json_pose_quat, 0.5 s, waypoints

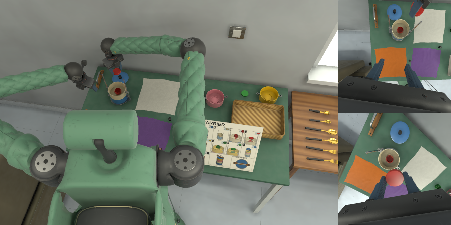R 811 161 279, 0 0 -100, 64 -77 0, 46. L 641 272 348, 23 -9 -97, -38 -93 0, 56. Base. Camera -306 -233 1672, 51 5 -86, 2 -100 -5
{"right": {"position": [0.811, 0.161, 0.279], "rotation": [0.001, -0.939, -0.343, 0.000], "gripper": 0.046}, "left": {"position": [0.641, 0.272, 0.348], "rotation": [0.023, 0.974, -0.191, 0.121], "gripper": 0.056}, "base": [0.000, 0.000, 0.000]}

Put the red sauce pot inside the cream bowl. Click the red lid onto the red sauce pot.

{"right": {"position": [0.806, 0.196, 0.193], "rotation": [0.001, -0.941, -0.338, 0.000], "gripper": 0.041}, "left": {"position": [0.642, 0.272, 0.348]}}
